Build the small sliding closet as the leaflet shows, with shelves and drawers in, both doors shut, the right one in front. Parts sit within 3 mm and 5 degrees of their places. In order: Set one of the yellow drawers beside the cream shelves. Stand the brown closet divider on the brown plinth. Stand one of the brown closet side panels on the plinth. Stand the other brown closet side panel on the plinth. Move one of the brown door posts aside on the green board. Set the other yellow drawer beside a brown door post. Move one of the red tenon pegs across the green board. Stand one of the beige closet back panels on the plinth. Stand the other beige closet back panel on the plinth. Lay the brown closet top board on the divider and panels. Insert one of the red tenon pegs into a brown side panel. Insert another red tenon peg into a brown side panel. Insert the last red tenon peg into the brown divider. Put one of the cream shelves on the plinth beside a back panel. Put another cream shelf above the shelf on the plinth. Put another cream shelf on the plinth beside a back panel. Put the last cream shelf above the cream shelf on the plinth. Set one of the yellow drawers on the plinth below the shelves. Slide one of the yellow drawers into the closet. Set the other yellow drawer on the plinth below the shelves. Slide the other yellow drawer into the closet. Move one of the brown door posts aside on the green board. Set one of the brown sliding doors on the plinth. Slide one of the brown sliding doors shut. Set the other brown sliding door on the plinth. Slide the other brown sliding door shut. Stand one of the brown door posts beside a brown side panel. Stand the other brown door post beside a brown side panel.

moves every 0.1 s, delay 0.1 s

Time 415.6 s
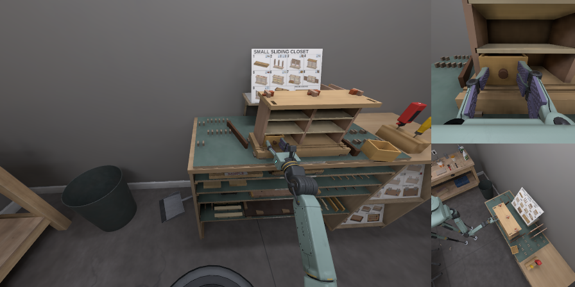C537 R568609394494500600600500506056e562647250

R499500515
R500500510
R500500506
hold
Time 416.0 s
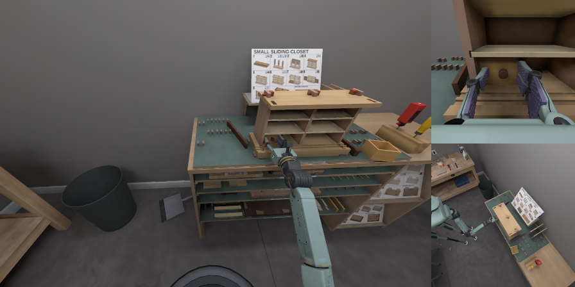C537 R568609397494500600600500506056e563646254

R500500501
hold
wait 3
R500500494
R500498487
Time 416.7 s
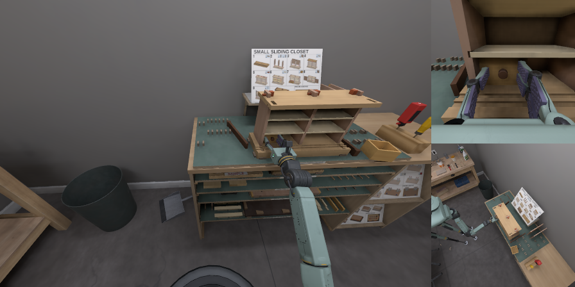C537 R568609398494500600600500506056e563646254

R501496475500499500500
R500494466500498499540
R495493466499496496540e504495468
R488493470499492493540
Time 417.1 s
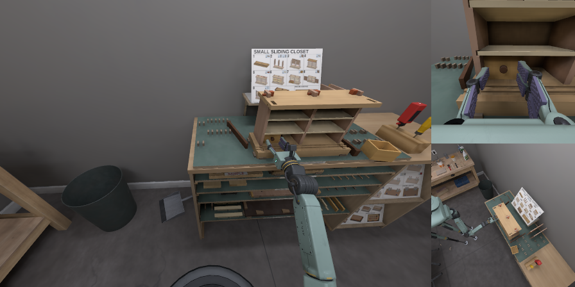C537 R568607386493500600600499507059e562647243

R481492475498488490540
R477491480497486488540
R474491482497485487540
R474491482497485487534
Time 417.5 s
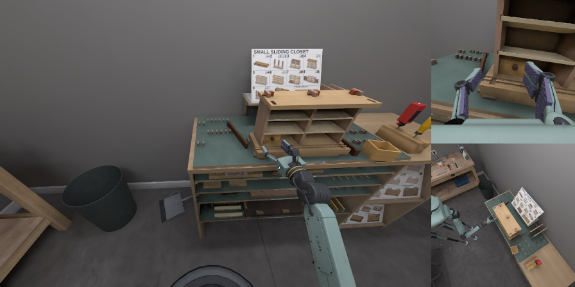C537 R559604375475506597595482526095e568639235

R474491482497485487500
R474491482497485487500
R474491482497485487500
R474492483497485487500
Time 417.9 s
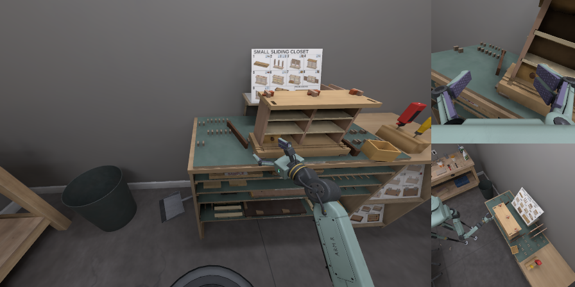C537 R549600368460515590585469543120e572632233

R474492483497485487500
R474492482497484487500
R475491482497485487500
R475492482497485487500
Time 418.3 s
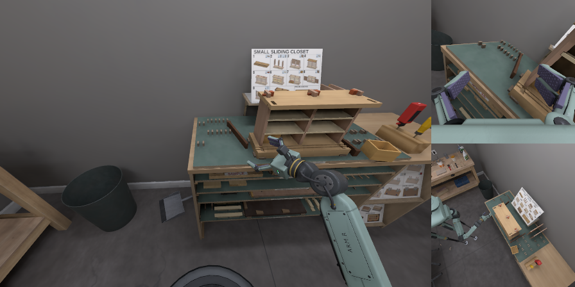C537 R537597360444530577563455563120e577624235

R474492482497485487500
R475492482497486488500
R475492482497485487500
R476492482497485487500
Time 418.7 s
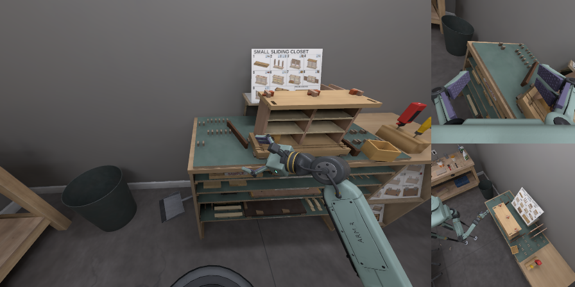C537 R528594353437542565543449575120e582614238

R476492482497486488500
R475492481497485487500
R475492482497485487500
R476492483497486488500
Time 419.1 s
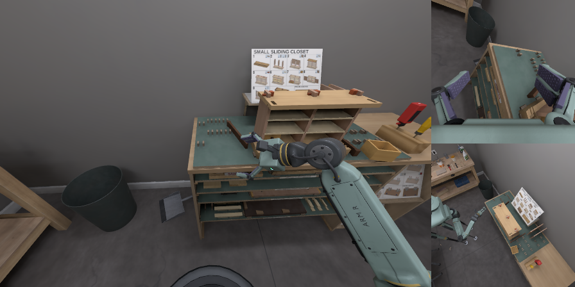C537 R517590345434557549515446583120e585602245

R477492483497486488500
R479493484497487489500
R483495488498490492500
R489497492499494495500
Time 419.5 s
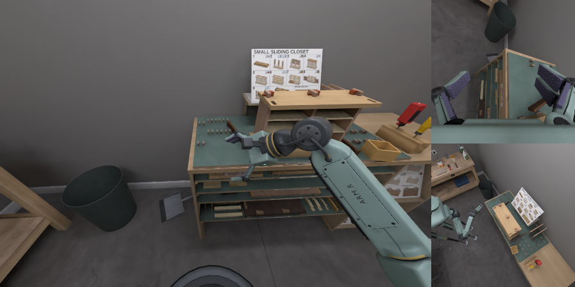C537 R508587338437570534490449586120e587591252

R495498496499497498500
hold
hold
hold
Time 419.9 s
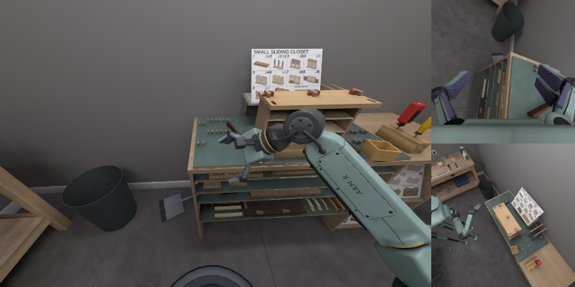C537 R506586337438572531485451586120e587590254

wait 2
B500499500
B500497500
B501495500
B501493500
